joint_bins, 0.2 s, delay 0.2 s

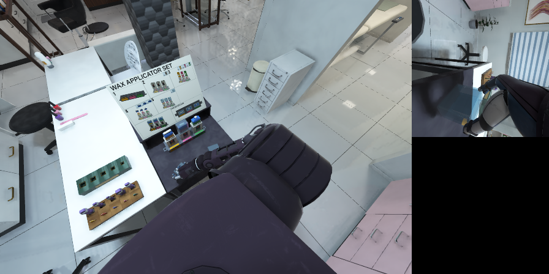R joints 7 46 -67 95 59 1 -91, 337 -90 66, 72 13 -68, -17 99 1, 69, tips 12 0 105, 19 79 107, 5 82 105, -8 34 55, -18 33 50. Torso joints 814. Base. Head -44 61. Camera 97 -48 782, 35 -34 -87, -69 -72 0

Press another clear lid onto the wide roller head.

128 128 128 128 128 128 128 218 128 126 128 128 129 128 128 125 128 128 128 128 128 128 128 128 128 128 128 128 128
